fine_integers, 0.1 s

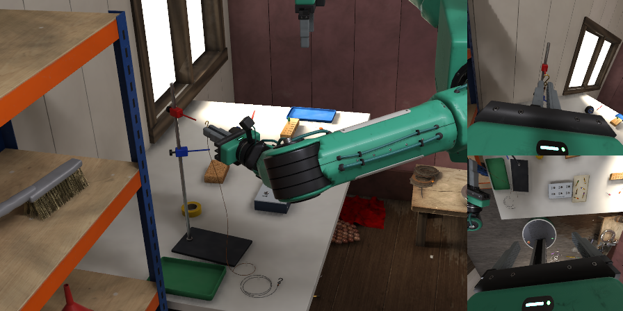R 466 -184 1317, 0 0 -100, 0 -100 0, 110. L 690 16 1134, 82 -56 9, -57 -82 0, 7. Camera 293 1468 1890, 20 -85 -48, -98 -19 -6
46644,-18398,131676,-31405,21,36,11000,68951,1575,113365,17814,-5523,19535,724

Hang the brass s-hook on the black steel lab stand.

46643,-18376,131678,-31408,18,20,11000,69968,1046,113364,17847,-5484,19558,785
